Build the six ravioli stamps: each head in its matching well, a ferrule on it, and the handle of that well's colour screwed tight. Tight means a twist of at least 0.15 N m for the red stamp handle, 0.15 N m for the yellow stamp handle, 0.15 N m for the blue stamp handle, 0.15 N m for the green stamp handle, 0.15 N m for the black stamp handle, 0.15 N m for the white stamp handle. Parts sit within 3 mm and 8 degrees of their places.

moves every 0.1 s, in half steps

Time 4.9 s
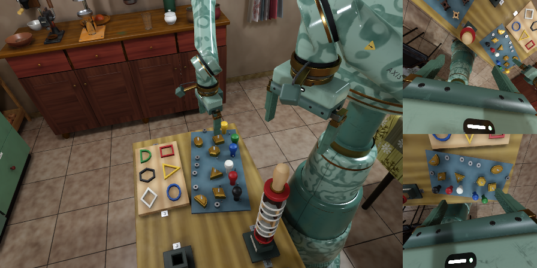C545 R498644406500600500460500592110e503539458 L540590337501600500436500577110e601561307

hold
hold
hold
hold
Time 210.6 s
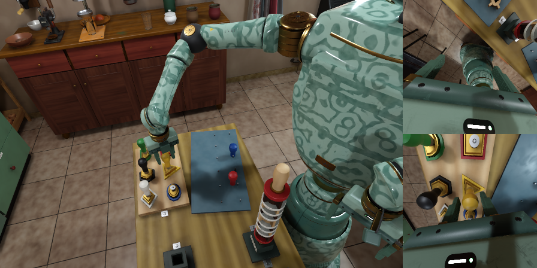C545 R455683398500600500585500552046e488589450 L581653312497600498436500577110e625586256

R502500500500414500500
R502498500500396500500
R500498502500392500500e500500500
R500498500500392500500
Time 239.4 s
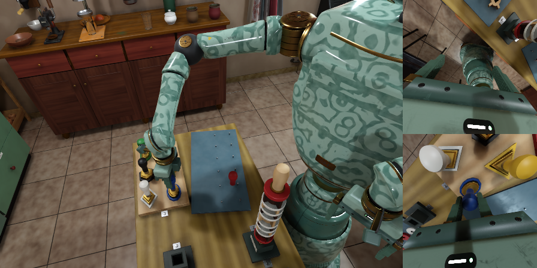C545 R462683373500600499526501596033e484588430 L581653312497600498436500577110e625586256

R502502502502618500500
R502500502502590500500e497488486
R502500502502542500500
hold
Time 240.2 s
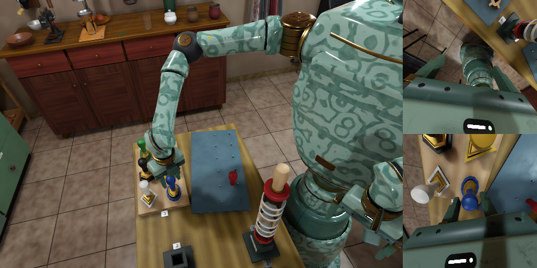C545 R463683373500600500579500562046e484586429 L581653312497600498436500577110e625586256

R500500500
hold
R500498500500474500500
R500498500500426500500
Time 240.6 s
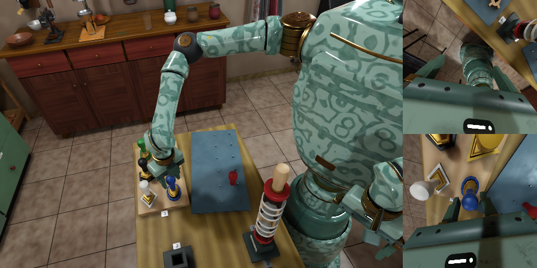C545 R462683373500600500568500574047e484587429 L581653312497600498436500577110e625586256

R500500502500394500500
R500498500500384500500
R502498500500382500500e503508508
R500498500500382500500
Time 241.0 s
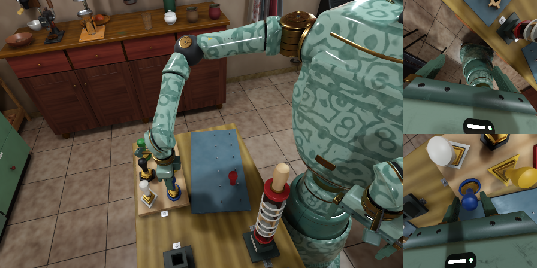C545 R462683373500600500486500599047e485589430 L581653312497600498436500577110e625586256

R500500502500384498500
R500500502500384498500e500508504
R500500500500382500500
R502498500498382500500
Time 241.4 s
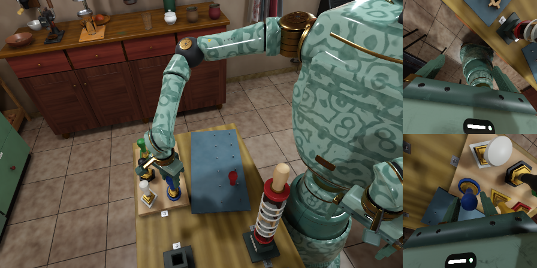C545 R462683373500600500414500551047e485592431 L581653312497600498436500577110e625586256

R502498500498382500500
R500498502500384500500
R500498500500384500500e500504498
R500500500500382500500
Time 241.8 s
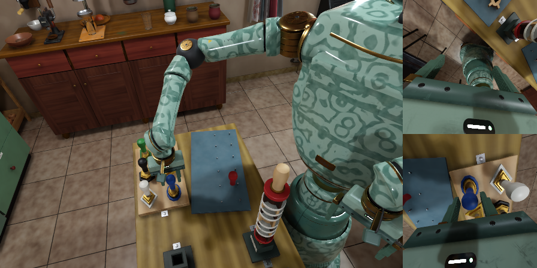C545 R462682373500600500406500465047e485593433 L581653312497600498436500577110e625586256

R500500500500382500500
R500500502500382500500
R500500502500384500500
R502500500500384500500e502504502
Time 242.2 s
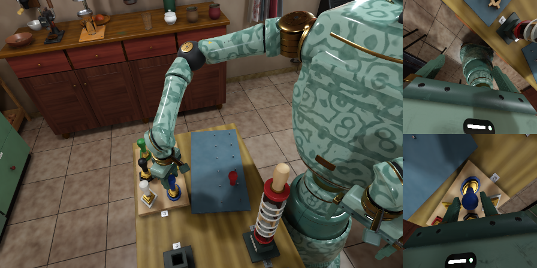C545 R462683373500600500469500405047e486596434 L581653312497600498436500577110e625586256

R502498500500382498500
R500498500500384498500
R500500502498384500500
R500500502498382500500e500504504
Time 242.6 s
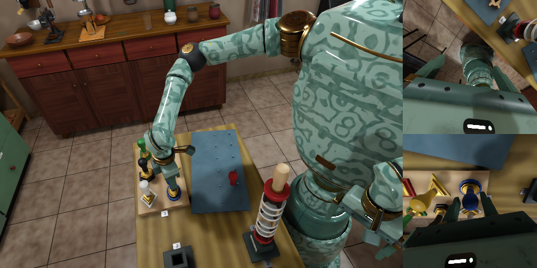C545 R462683373500600500545500411047e487597435 L581653312497600498436500577110e625586256

R500500500500408500460
R502498498500458500460
R502498500500490500460
R500498502500500500490
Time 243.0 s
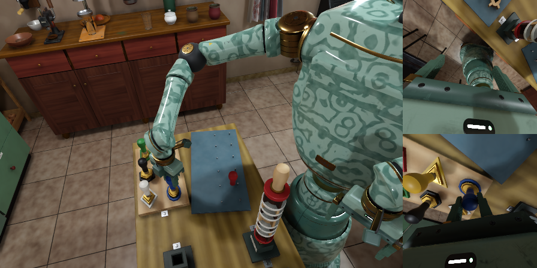C545 R463683373500600500577500437033e486598434 L581653312497600498436500577110e625586256

R500498502500528500490
R500498500500574500490
R500500500500606502500
R500500500500616502500
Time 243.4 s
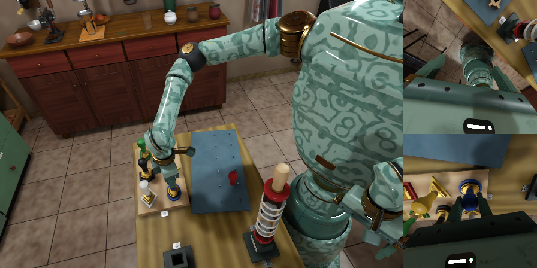C545 R463683373500600500529500404033e486597434 L581653312497600498436500577110e625586256

R500500500500618500500e498490496
R500500500500618500500
R500500500502618502500
R500500500502616502500
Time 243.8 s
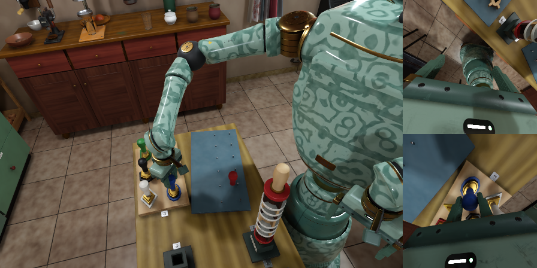C545 R462683373500600500443500418033e486596433 L581653312497600498436500577110e625586256

R500500502500616500500e498488496
R500500502500618500500
R500500502500618502500
R500500500500616502500
